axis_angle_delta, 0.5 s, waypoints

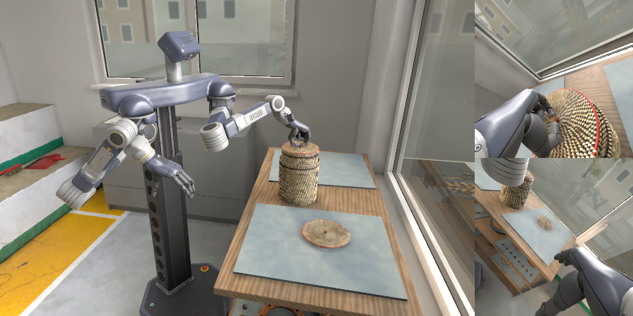R 361 -279 261, 2 3 -100, 71 70 3, 96, tips 15 -12 123, 21 106 124, 4 106 125, -13 107 122, -28 104 102. L 411 364 244, 3 5 -100, -50 -86 -6, 2, tips 18 -34 107, 18 -56 109, 6 -45 62, -10 -43 56, -22 -42 51. Base. Camera 1123 -783 752, -64 67 -39, 73 69 -1

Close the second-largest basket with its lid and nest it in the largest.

right position: 0.0 0.0 0.0; rotation: 0.34 -0.92 -0.16 0.1; thumb: 0.0 0.0 0.0
left position: -0.1 0.0 -5.2; rotation: -0.05 -0.96 0.26 0.2; gripper: 0.0; thumb: 0.2 -1.6 -1.0; index: 0.3 1.4 -1.0; middle: 0.0 0.1 0.0; ring: 0.0 0.0 0.0; little: 0.1 0.1 0.0
base: 0.0 0.0 0.0
